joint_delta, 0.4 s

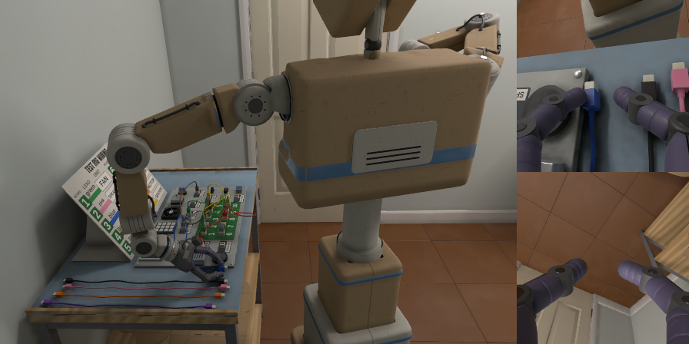R joints 111 43 -112 136 -71 -5 76, 322 -254 231, 17 4 -98, -26 97 0, 26, tips 0 -21 146, 0 21 147. L joints -5 80 -77 83 -3 48 75, 67 395 21, 7 -78 -62, -95 13 -27, 22, tips 0 17 146, 0 -22 148. Torso joints 659. Base. Camera -842 430 772, 88 -16 -45, -20 -98 -5

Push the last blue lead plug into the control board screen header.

R501500500501500500501501t500499500i500501500 L469501494497534505499492t500500500i500509498 B500500500
